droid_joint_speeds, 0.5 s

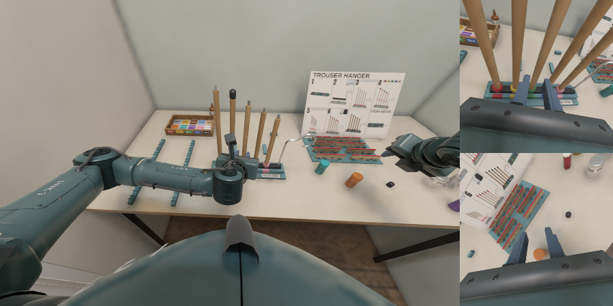R joints 75 93 -83 119 50 -61 -94, 453 -486 938, 59 -30 -75, -65 -72 -23, 33. L joints 64 20 -92 120 1 -90 88, 466 -20 916, 87 -18 -45, -19 -98 2, 25. Torso joints 359. Base. Head 3 46. Camera 110 4 1288, 70 3 -72, 5 -100 0

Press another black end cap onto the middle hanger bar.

[-0.33, -0.21, -0.22, -0.43, -0.68, 0.05, 0.35, 0.70, 0.00, 0.00, 0.00, 0.00, 0.00, 0.00, 0.00, 0.77, 0.000, 0.000, 0.000, 0.000, 0.00, 0.00]
